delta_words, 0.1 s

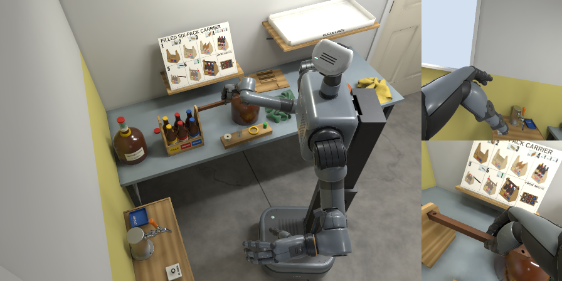R 1 1329 1376, -35 93 -9, -33 -3 94, 8, tips 17 33 124, 24 57 125, 6 57 125, -14 43 56. L 94 1011 434, -67 55 49, 72 34 60, 96, tips 17 13 122, 29 -106 123, 6 -107 125, -18 -107 121. Base. Camera 1565, -4 77 63, 100 6 0

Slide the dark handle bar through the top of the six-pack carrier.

R left 5 up 1 near 2 close 8t504526490i499483493m500490496r500500500 L right 0 B500500500
